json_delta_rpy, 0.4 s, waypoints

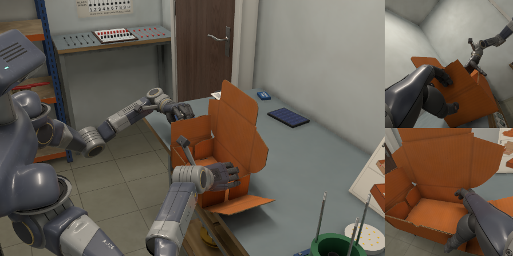R 524 -68 70, 3 70 -71, 100 1 4, 96, tips -5 -1 122, 21 130 107, 4 130 108, -12 130 105, -31 125 84. L 551 161 108, 10 -81 -58, -8 58 -81, 44, tips 15 -18 124, 24 -75 125, 6 -78 126, -10 -40 66, -21 -39 60. Base. Camera 117 -898 727, 36 81 -47, 91 -40 0

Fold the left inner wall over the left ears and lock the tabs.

{"right": {"position": {"x": 1.9, "y": -0.2, "z": -2.7}, "rotation": {"roll": 0.4, "pitch": 0.4, "yaw": 0.1}, "thumb": {"thumb_x": -2.0, "thumb_y": 3.5, "thumb_z": 0.1}, "index": {"index_x": 0.1, "index_y": 0.0, "index_z": 0.0}, "middle": {"middle_x": -0.1, "middle_y": 0.2, "middle_z": 0.0}, "ring": {"ring_x": -4.1, "ring_y": 0.3, "ring_z": 0.3}, "little": {"little_x": 2.9, "little_y": -2.2, "little_z": 2.5}}, "left": {"position": {"x": 1.4, "y": -11.1, "z": 3.0}, "rotation": {"roll": 0.0, "pitch": -0.1, "yaw": -1.8}, "thumb": {"thumb_x": -0.3, "thumb_y": 0.2, "thumb_z": 0.2}, "index": {"index_x": 0.0, "index_y": -2.0, "index_z": 0.0}, "middle": {"middle_x": 0.0, "middle_y": 1.7, "middle_z": -0.3}, "ring": {"ring_x": -0.1, "ring_y": 0.1, "ring_z": 0.3}, "little": {"little_x": 0.8, "little_y": -0.1, "little_z": -0.3}}, "base": {"forward": -0.1, "left": 0.0, "turn_left": 0.0}}
